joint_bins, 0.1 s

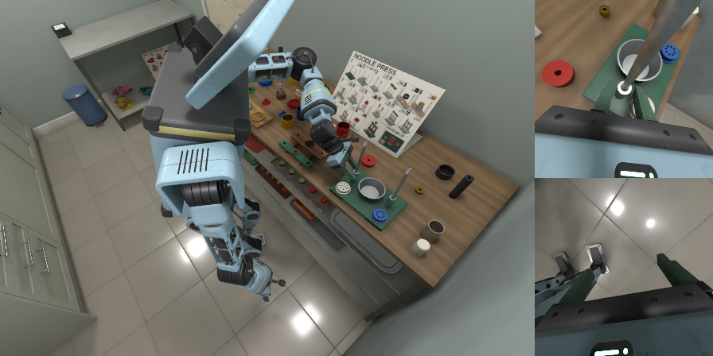R joints 19 23 -73 41 24 -21 52, 118 -300 393, 0 0 -100, -2 -100 0, 110. L joints 102 18 -107 105 -145 54 76, 513 -47 935, 57 -40 -72, -57 -82 0, 34. Torso joints 474. Base. Camera 207 -619 1716, -3 60 -80, 100 -6 -8

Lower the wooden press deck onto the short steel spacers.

128 127 127 127 129 129 127 255 131 132 128 137 129 132 130 79 128 128 128 128
